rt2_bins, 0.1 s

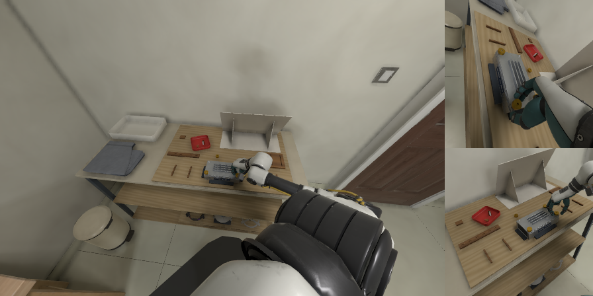R 357 -412 80, 0 0 -100, 100 3 0, 31, tips 15 24 124, 24 70 126, 6 70 125, -10 41 65, -22 39 59. Base. Head -39 45. Camera 52 -57 760, 55 -44 -71, -63 -78 0

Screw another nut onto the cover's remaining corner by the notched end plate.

0 128 128 128 128 128 153 174 128 128 128 128 128 128 128 128 128 128 128 128 128 128 128 128 128 128 128 128
